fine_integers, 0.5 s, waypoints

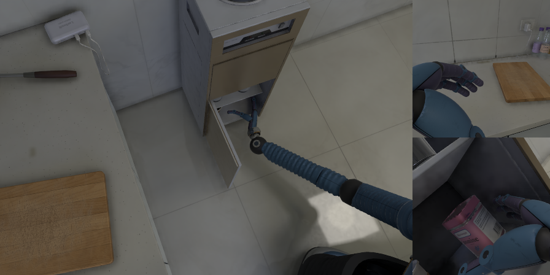R 849 -670 127, 97 -24 -8, -24 -97 0, 116, tips 17 -7 142, 26 154 119, 5 158 130, -17 155 120. L 635 150 1063, 58 -41 -70, -66 -75 -11, 116, tips 15 27 139, 23 -111 142, 6 -111 142, -11 -112 137. Camera 741 131 1854, 10 -32 -94, -92 -40 4
84887,-67024,12659,21779,-2707,20090,11620,1677,-678,14158,2617,15408,11864,512,15809,12971,-1697,15501,11956,63544,14981,106308,25509,-10279,11175,11620,1508,2681,13881,2304,-11083,14219,601,-11088,14209,-1053,-11157,13744

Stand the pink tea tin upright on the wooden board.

89036,-71349,12620,21807,-2707,20043,11620,1705,-718,14129,2586,15335,11851,512,15820,12964,-1704,15514,11945,63550,14976,106267,25500,-10274,11170,11620,1508,2681,13881,2304,-11083,14219,601,-11088,14209,-1053,-11157,13744
